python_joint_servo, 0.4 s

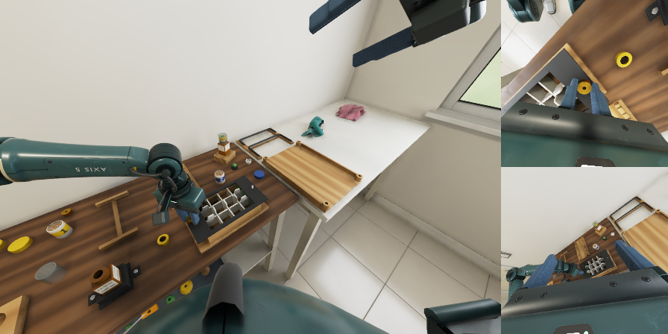R joints 93 57 -33 123 -87 89 60, 402 -178 479, 70 50 -52, 32 -86 -40, 110. L joints 99 38 -112 115 -90 72 -127, 395 134 75, 0 -1 -100, 37 93 -1, 25. Torso joints 364. Base. Camera 112 -9 500, 75 -8 -66, -11 -99 0
right.servo_j([1.621, 0.988, -0.579, 2.142, -1.526, 1.551, 1.055])
right.gripper.move(0.110)
left.servo_j([1.731, 0.669, -1.947, 2.000, -1.563, 1.264, -2.212])
left.gripper.move(0.025)
torso.move(0.364)
base.move(0.000, 0.000, 0.000)

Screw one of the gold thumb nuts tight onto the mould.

right.servo_j([1.621, 0.987, -0.580, 2.141, -1.527, 1.551, 1.055])
left.servo_j([1.715, 0.674, -1.934, 1.999, -1.578, 1.271, -2.809])
left.gripper.move(0.000)
